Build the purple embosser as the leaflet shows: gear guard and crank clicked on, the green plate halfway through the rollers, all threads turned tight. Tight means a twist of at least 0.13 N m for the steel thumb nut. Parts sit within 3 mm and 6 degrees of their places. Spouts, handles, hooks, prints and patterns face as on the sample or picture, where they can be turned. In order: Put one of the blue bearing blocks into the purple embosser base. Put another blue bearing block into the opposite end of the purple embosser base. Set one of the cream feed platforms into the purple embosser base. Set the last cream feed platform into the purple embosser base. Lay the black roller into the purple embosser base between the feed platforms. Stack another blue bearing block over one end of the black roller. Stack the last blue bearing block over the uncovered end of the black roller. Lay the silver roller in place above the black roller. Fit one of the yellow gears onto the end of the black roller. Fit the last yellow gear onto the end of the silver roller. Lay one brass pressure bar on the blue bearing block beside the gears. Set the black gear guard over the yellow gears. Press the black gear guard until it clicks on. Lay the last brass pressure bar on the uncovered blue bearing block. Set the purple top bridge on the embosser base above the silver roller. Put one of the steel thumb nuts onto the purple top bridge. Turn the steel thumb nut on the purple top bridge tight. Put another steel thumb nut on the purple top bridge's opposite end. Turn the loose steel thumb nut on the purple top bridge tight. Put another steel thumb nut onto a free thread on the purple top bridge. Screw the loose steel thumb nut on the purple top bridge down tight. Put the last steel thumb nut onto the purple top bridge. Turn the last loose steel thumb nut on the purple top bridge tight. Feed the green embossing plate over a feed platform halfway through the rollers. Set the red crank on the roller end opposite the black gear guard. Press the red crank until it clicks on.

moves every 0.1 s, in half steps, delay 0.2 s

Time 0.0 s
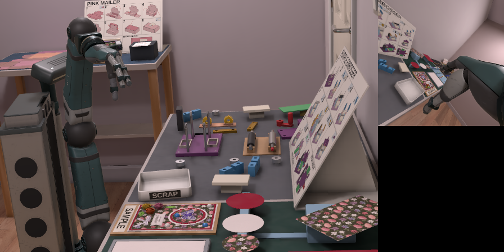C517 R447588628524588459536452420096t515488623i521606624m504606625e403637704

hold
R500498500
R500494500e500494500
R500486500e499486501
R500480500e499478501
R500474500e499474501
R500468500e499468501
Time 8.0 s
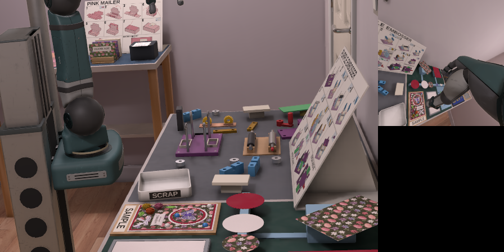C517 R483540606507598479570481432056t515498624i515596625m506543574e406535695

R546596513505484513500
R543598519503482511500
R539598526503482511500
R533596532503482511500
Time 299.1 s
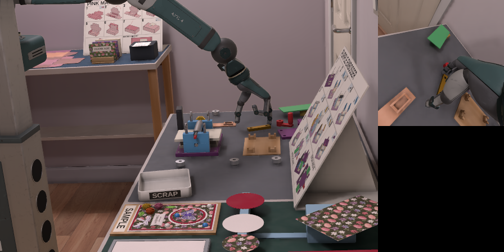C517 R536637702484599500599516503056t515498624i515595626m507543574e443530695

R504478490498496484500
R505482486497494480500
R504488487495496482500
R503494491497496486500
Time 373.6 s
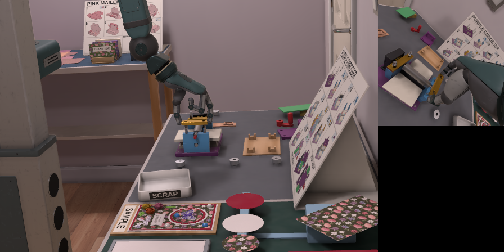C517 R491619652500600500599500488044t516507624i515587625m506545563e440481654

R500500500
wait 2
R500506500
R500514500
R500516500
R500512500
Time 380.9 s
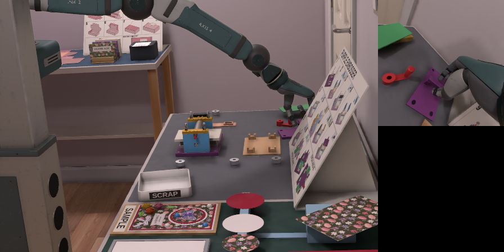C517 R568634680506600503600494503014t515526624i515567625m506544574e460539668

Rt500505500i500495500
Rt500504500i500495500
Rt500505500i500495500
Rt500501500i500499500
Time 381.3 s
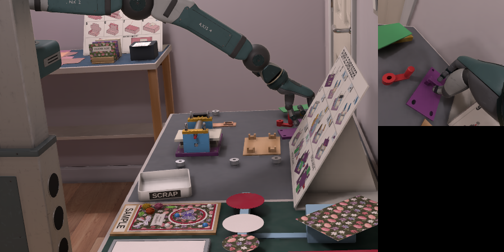C517 R568634680506600503600494503005t515533625i516562625m506544574e460539668

Rt501508497i501492497m500500499
Rt502516494i503485494m500500497
Rt503521491i504480491
Rt502520492m500500497
Rt502520492m500500497
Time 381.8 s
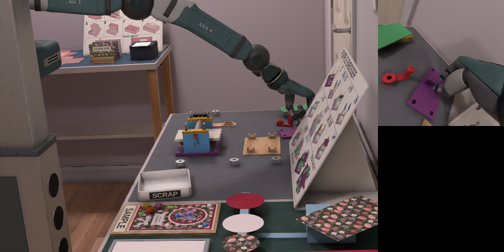C517 R568634680506600503600494503001t515535624i516559625m506544573e460539668

Rm500500497
Ri501481492m500500497
hold
R500490500t505520493m500500497
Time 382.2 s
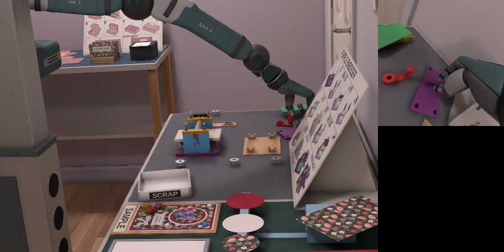C517 R568634680506600503600494503000t514536624i518558625m506544569e460539668

R500474500
R500452500
R500434500m500500497
R490434502
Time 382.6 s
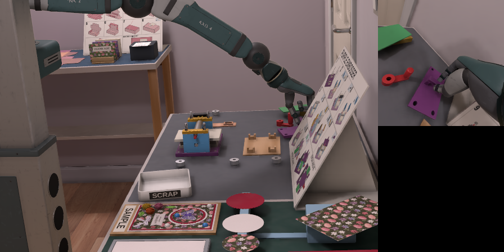C517 R568631680506600503600494503000t515536624i516558625m506544566e460536668

R475454504
R452474507500498500500
R427490510500496500500
R407496511
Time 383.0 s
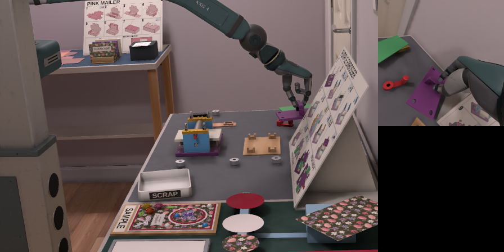C517 R565619680506600503600494503000t516536624i516558625m506544563e459522669

R397498510
R398500497
R406502474500502503500
R424502447500508503500
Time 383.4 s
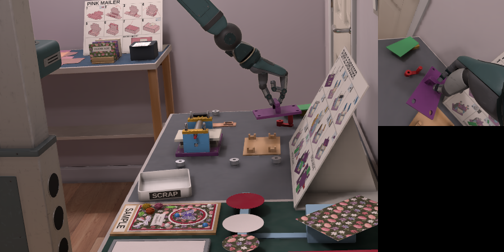C517 R547618682507600503600493505000t516536624i516558625m506544563e454504670

R441502422500512503500
R456502406499516501500
R468500398499518501500
R474500393500520503500
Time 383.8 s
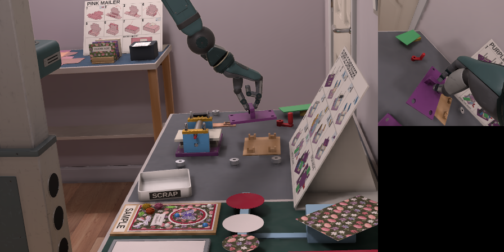C517 R530618672507600503600493500000t516536624i516558625m506544563e449494665

R476500392500522500500
R474502390500520500500
R473502392499520501500
R473500392500520500500
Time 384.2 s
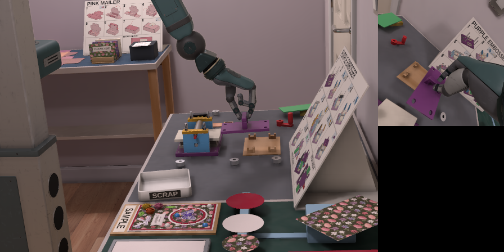C517 R523618647507600502598494483000t516536624i516558625m506544563e447491652

R473498392500522500500
R474498390500522500500t502520492m500501499
R474500390499520501500
R475504399499518501500
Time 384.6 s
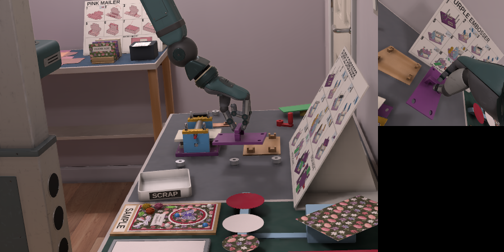C517 R518618627507600501595494470000t516536624i516558625m506544563e445490643

R478506413500516500500
R483518437500512500500
R489538462500506500500
R494552480499502499500
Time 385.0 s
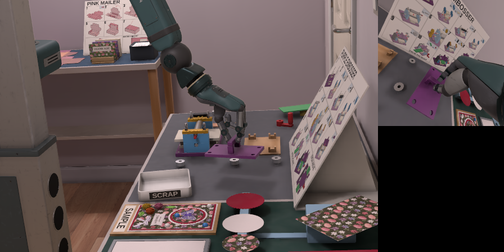C517 R513619607506600500590494457001t515536624i516558625m506545562e442491633

R497558492
R498550496500500500500
R499534499
R500518500
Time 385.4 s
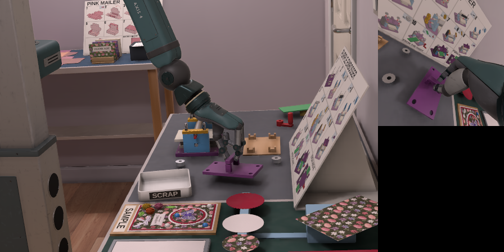C517 R512629601506600499589494454001t515536624i516558625m506545562e445500629

hold
hold
hold
Rt502515495i503486495
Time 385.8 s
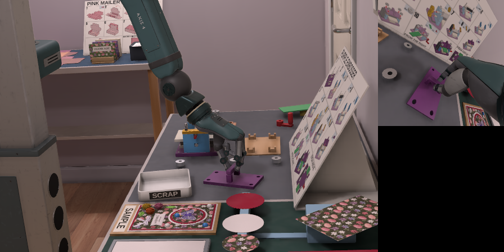C517 R512634601506600500589494454001t515536624i516558625m506545562e446504628

Rt501505499i501495499
Rt500499500i500501500
Rt500497500i499503500
Rt500495500i499505500
Rt500491500i499508500m500499505
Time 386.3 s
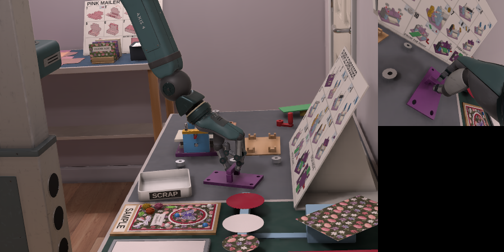C517 R512634601506600500589494454003t515534624i516560625m506545562e446504628

Ri499506500m500499504
Rt500496500m500499508
Rt500499500m500500505
Rm500500504
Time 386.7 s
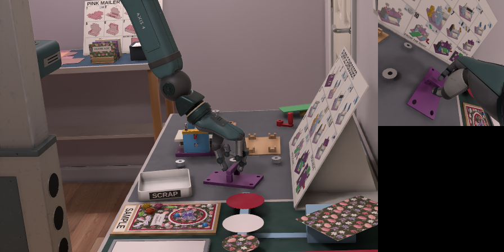C517 R512634601506600500589494454014t515526624i515567625m506544566e446504628

Rm500500502
R500490500m500500502
R500478500m500500502
R499466501m500500502
